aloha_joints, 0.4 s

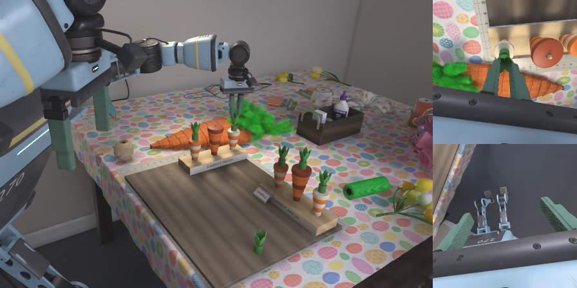R joints 159 43 -82 104 -50 115 -109, 378 -209 454, 0 0 -100, 0 -100 0, 110. L joints 132 63 -100 61 95 -94 -70, 547 578 200, 0 -1 -100, -92 -39 0, 17. Torso joints 377. Base. Camera 610 -663 704, -9 88 -46, 99 12 5
[2.309, 1.103, -1.744, 1.067, 1.651, -1.646, -1.216, 0.15, 2.768, 0.759, -1.430, 1.809, -0.881, 2.000, -1.898, 1.00, 0.377, 0.000, 0.000, 0.000]

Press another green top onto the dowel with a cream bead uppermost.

[2.313, 1.100, -1.745, 1.063, 1.650, -1.653, -1.217, 0.40, 2.768, 0.758, -1.430, 1.809, -0.881, 2.001, -1.898, 1.00, 0.377, 0.000, 0.000, 0.000]
